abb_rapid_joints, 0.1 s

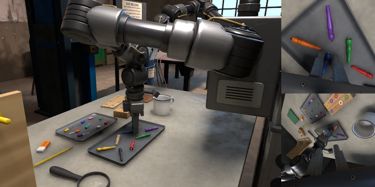R joints 131 47 -123 125 -24 26 -150, 439 -121 267, 0 71 -71, -42 -64 -64, 26. L joints 103 18 -117 129 -64 -3 52, 388 144 23, -1 0 -100, -56 83 1, 19. Torso joints 654. Base. Camera 55 825 397, 40 -87 -29, -91 -42 0
T_ROB_R: MoveAbsJ [131.3,46.8,-122.5,125.2,-24.5,26.5,-150.2], vmax, fine, tool0;
T_ROB_R: g_MoveTo 25.6;
T_ROB_L: MoveAbsJ [103.4,17.7,-116.9,128.8,-64.3,-3.3,51.5], vmax, fine, tool0;
T_ROB_L: g_MoveTo 18.9;
Set_torso [654.2];
Set_base [0.0,0.0,0.0];

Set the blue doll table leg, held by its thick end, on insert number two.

T_ROB_R: MoveAbsJ [131.3,46.8,-122.5,125.2,-24.5,26.4,-150.3], vmax, fine, tool0;
T_ROB_L: MoveAbsJ [102.9,17.7,-117.1,128.5,-64.2,-3.8,51.2], vmax, fine, tool0;
Set_base [-0.1,0.0,0.0];
